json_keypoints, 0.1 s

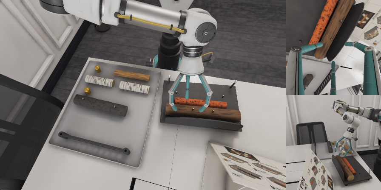R 538 50 130, 46 7 -88, 89 -7 46, 89, tips 0 -49 200, 45 26 199, -44 26 200. Base. Camera 792 -65 694, -45 -10 -89, -9 99 -7
{"arm": {"points": [482.3, 41.4, 236.3, 489.5, 53.8, 105.3, 586.0, 46.4, 155.1], "thumb": [0.0, -49.1, 199.7], "index": [45.2, 26.1, 199.2], "middle": [-44.4, 25.6, 199.5]}, "base": [0.0, 0.0, 0.000]}

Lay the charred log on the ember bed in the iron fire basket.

{"arm": {"points": [473.3, -13.8, 229.1, 509.3, 4.7, 104.4, 590.5, -5.7, 171.1], "thumb": [0.0, -49.4, 199.1], "index": [43.3, 25.1, 199.6], "middle": [-42.8, 24.6, 199.6]}, "base": [-0.1, 0.3, 0.000]}
